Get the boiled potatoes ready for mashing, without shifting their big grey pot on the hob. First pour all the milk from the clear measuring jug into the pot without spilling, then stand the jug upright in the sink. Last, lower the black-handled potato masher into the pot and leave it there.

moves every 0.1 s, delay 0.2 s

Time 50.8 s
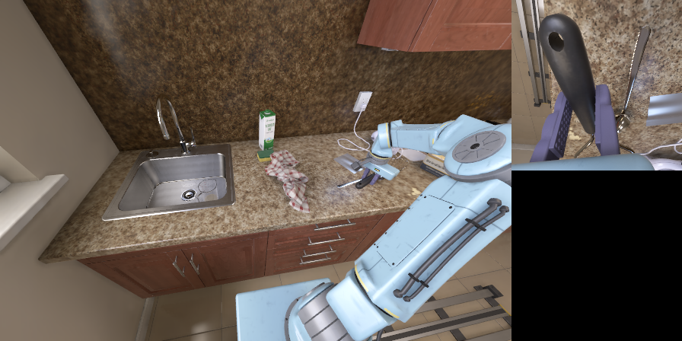C541 R613623379500600500442500581025e595543305 E491541

R496490507500482499500
R495490507500482499500
R496490506500482500500
R496490506500483500500e503503501
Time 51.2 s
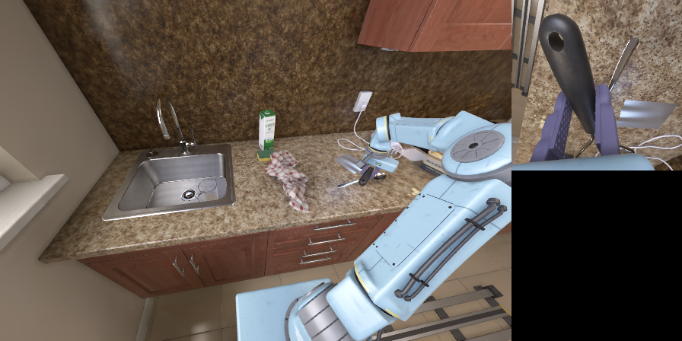C541 R611619382500600500421500561025e595543306 E491541

R496490507500483500500
R496490507500482500500
R496489506501482499500
R496489506501482499500
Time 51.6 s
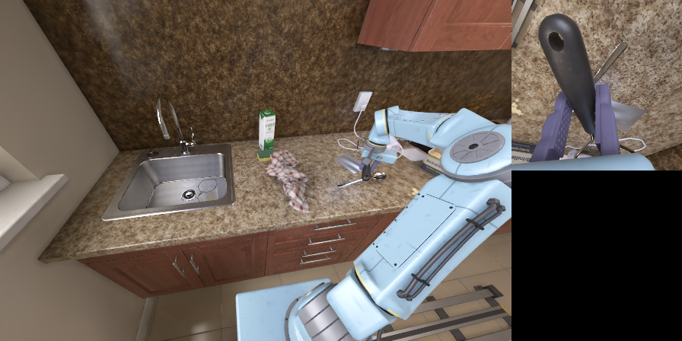C541 R609614385499600499407500538025e595544307 E491541

R495490507500482500500
R495490507500482500500
R496490506500483500500
R496489506500483500500e502503503
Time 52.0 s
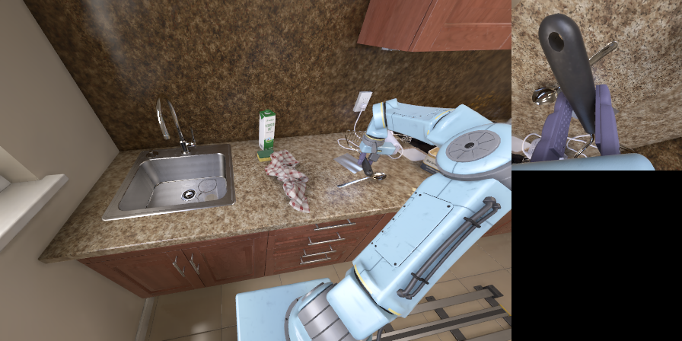C541 R607610388500600500401500511025e595545308 E491541

R496490507500482500500
R496490506501482500500
R495490506501482500500
R496490507500482500500
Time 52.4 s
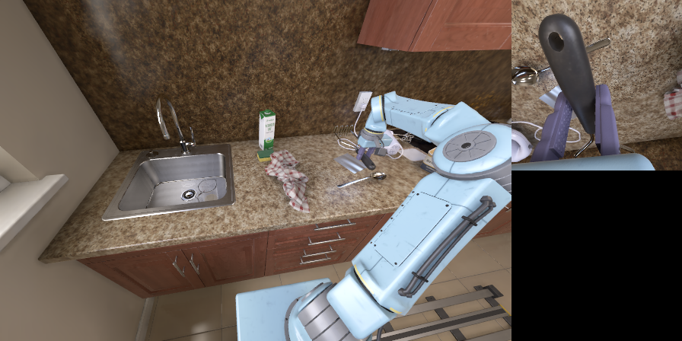C541 R605605391500600500401500483025e595546310 E491541

R496490507500482500500
R496490506501482500500
R496490506501483500500
R497491506500485500500
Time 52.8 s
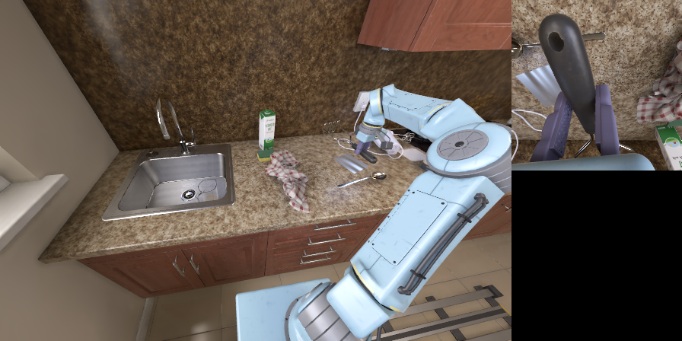C541 R603601394499600500410500456025e594546312 E491541

R497493505500487500500
R498495503500491500500e501503503
R499496502500494500500e502503502
hold
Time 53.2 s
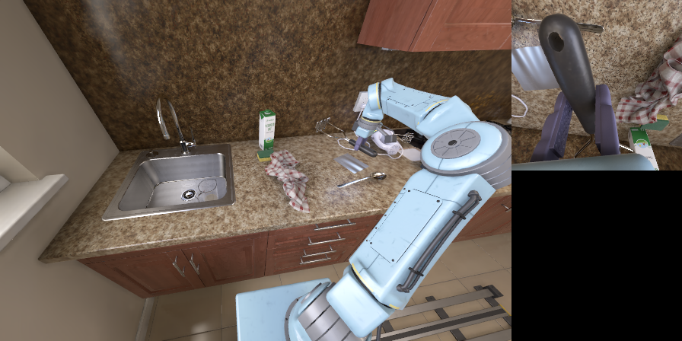C541 R602598396500600500420500439025e594547315 E491541

hold
hold
hold
B500499500
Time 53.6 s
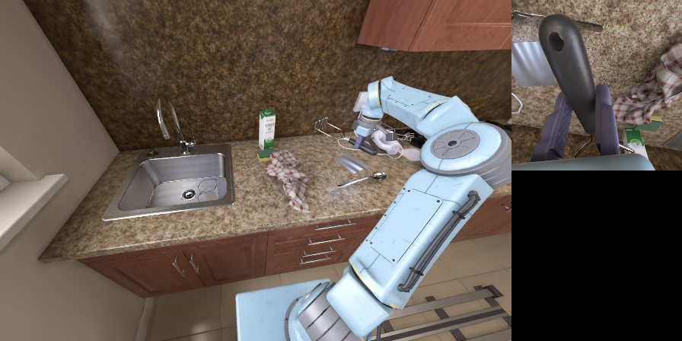C541 R602597396500600500422499437025e594547315 E491541

B500495500
B500489500
B500483500
B500478500
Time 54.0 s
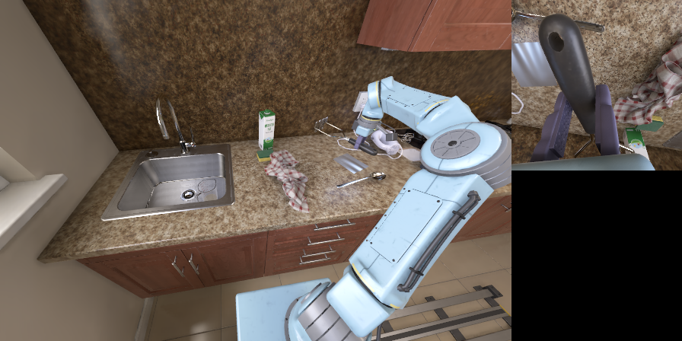C541 R602597396500600500422500438025e594547315 E491541

B500473500
B500467499
B500462499
B501457499
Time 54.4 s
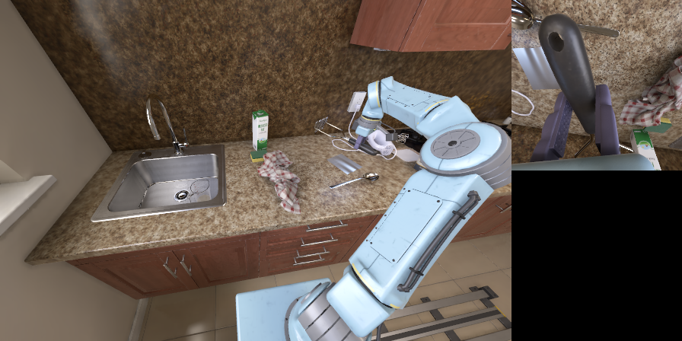C541 R602597396500600500422500438025e594547315 E491541

B501453500
B500449500
B500446499
B501442499
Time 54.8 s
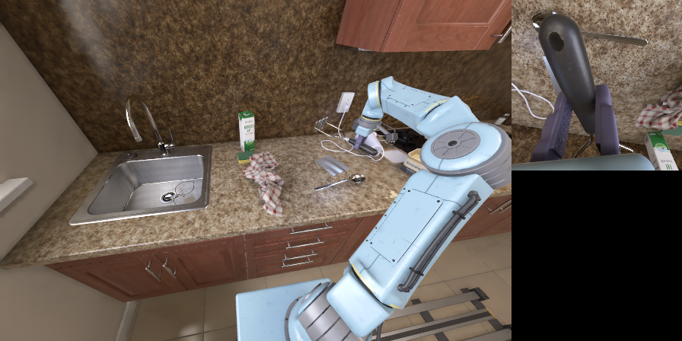C541 R602597396500600500422499438025e594547315 E491541

B501439500
B500436500
B501434499
B501433499
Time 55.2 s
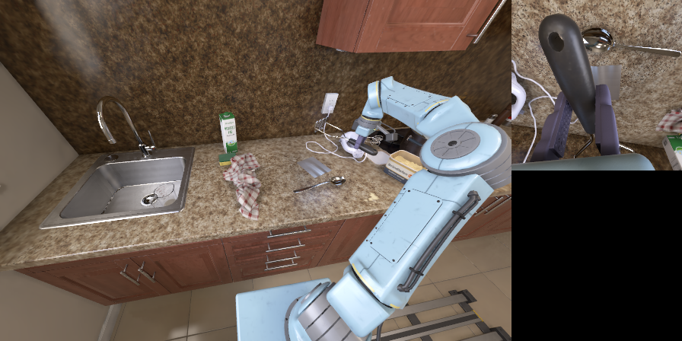C541 R602597396500600500422500438025e594547315 E491541

B501431499
B501430499
B501428499
B501429499
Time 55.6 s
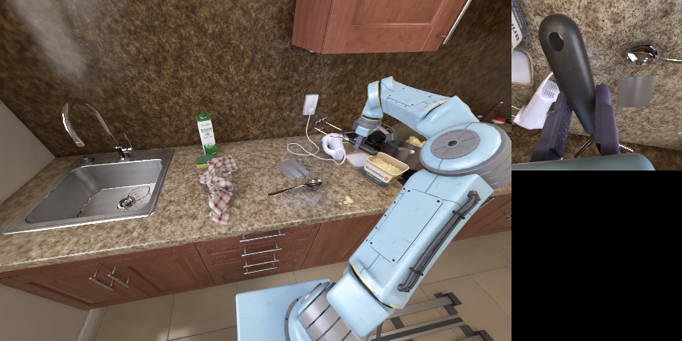C541 R602597396500600500422500438025e594547314 E491541

B501430499
B501431500
B501431500
B502433499
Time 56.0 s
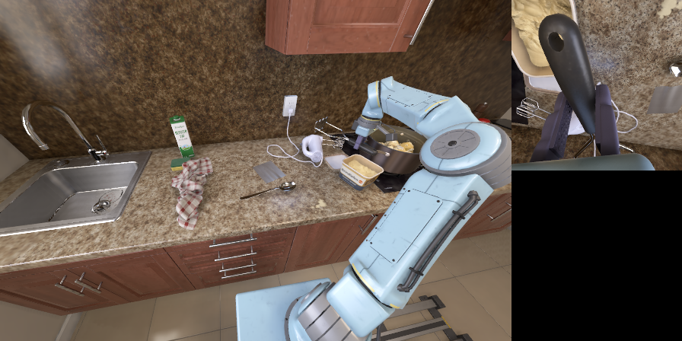C541 R602597396500600500422500438025e594547315 E491541

B501436499
B500438499
B501441499
B502445500
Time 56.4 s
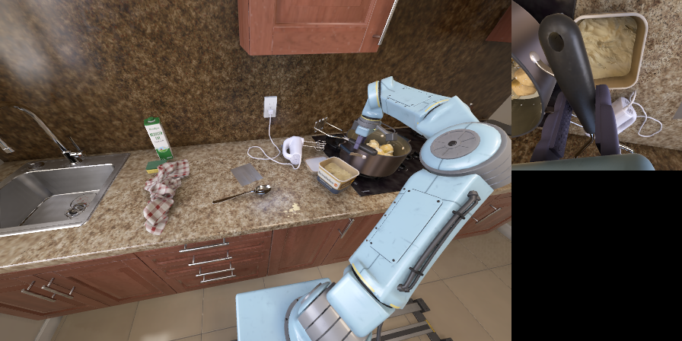C541 R602597396500600500422500438025e594547315 E491541

B501450500
B501453499
B501456499
B500462500
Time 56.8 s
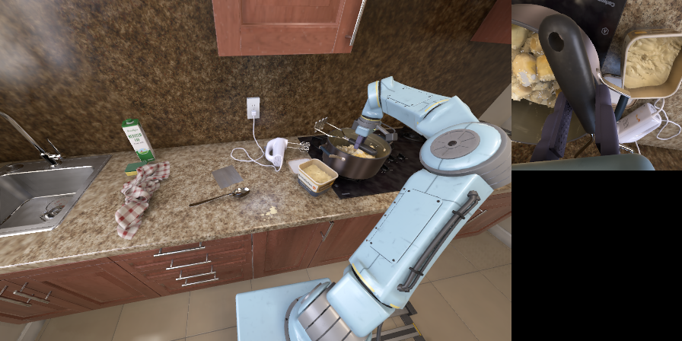C541 R602597396500600500422500438025e594547315 E491541

B501467500
B501472500
B500477500
B500483500
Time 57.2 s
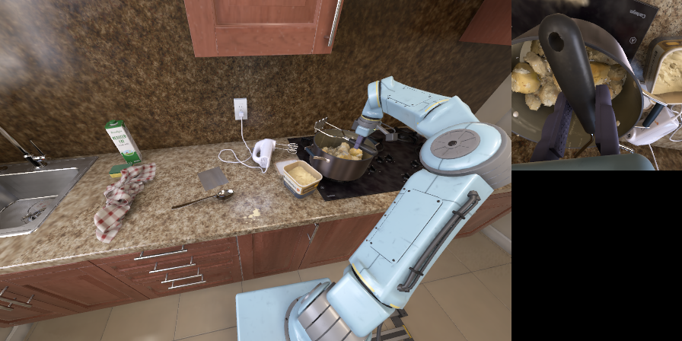C541 R602597396499600500422499438025e594547314 E491541

B501489499
B501494500
hold
hold
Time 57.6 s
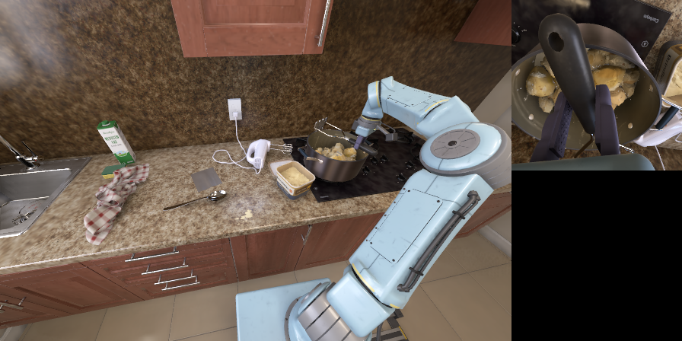C541 R602597396499600500422499438025e594547315 E491541

hold
hold
hold
R502497500499500499500
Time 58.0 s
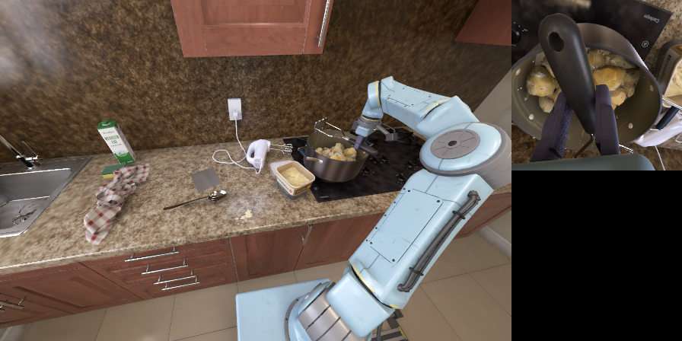C541 R602597396500600500422500438025e594547315 E491541

R504494500497500498500
R508489500495500495500
R512484500492499493500
R515480500490499491500
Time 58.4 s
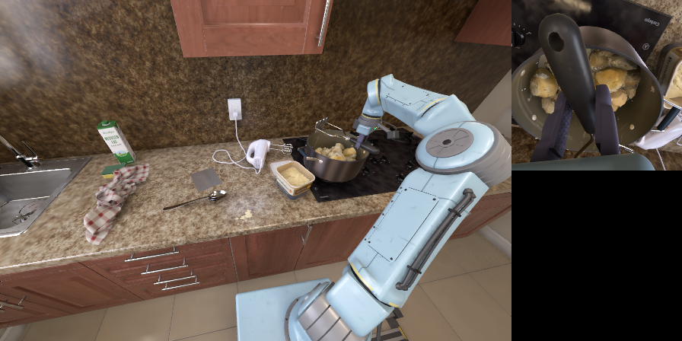C541 R604595396504600495422500438025e592548317 E491541

R517479501488500490500
R514482502488500491500
R509489504490499492500
R502499506491499492500
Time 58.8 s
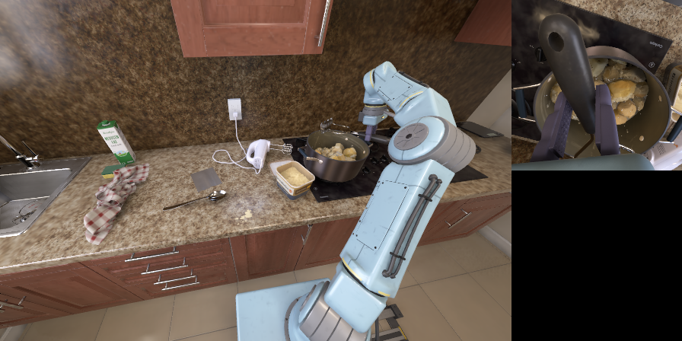C541 R611586396517596479422500437025e583550329 E491541

R497508508492500493500
R494515510494500495500
R493518510495500496500
R492517509495500496500
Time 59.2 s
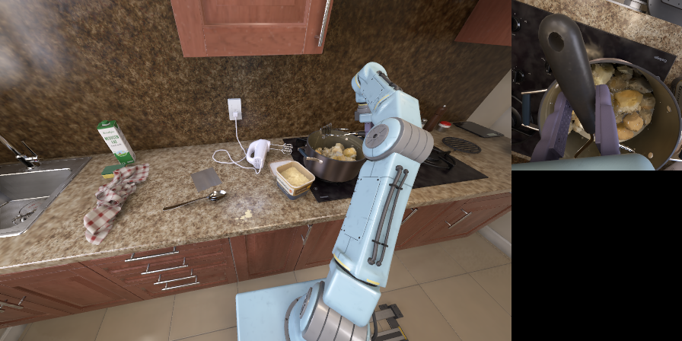C541 R610589399526591468423500437025e578555337 E491541

R493515509496500496500
R495510506498500498500
R497506503499500499500
R499502501
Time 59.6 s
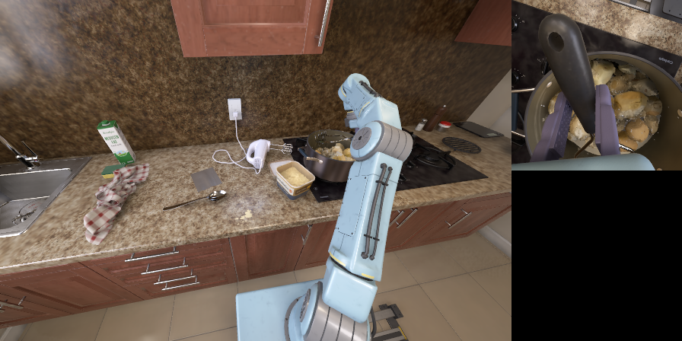C541 R607595403531587462423500437025e575560343 E491541

hold
hold
R500500500500500500500
hold
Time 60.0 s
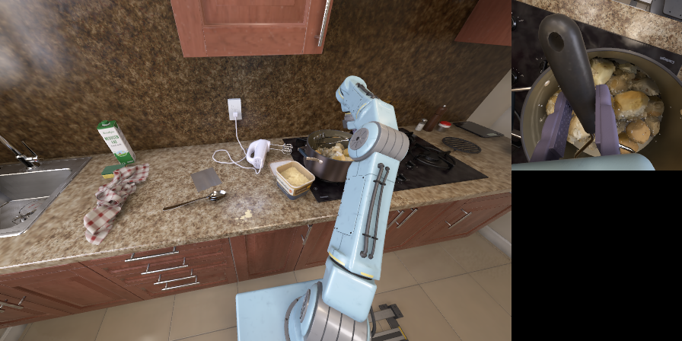C541 R607596403531587462423500437025e575560343 E491541

R500501500
R500503500
R500505500
R500506501
